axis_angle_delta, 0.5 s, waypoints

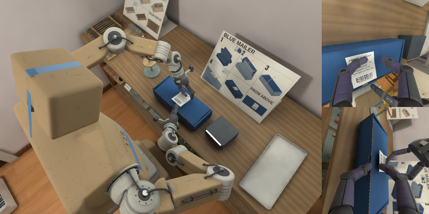R 386 8 97, 66 59 -47, 58 1 82, 14, tips 0 -16 146, 0 15 147. L 494 11 101, 2 -48 -88, 2 -88 48, 31, tips 0 21 146, 0 -27 146. Base. Camera 111 -381 1029, 22 42 -88, 75 -65 -12

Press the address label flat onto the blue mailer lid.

right position: 0.8 -3.5 -2.0; rotation: 0.47 0.80 -0.36 0.1; gripper: 1.5; thumb: 0.0 0.0 0.0; index: 0.0 0.0 0.0
left position: -0.2 -1.9 -0.8; rotation: -0.97 0.18 -0.15 0.9; gripper: 5.7; thumb: 0.0 0.1 0.0; index: 0.0 -2.4 0.4
base: 0.0 0.0 0.0
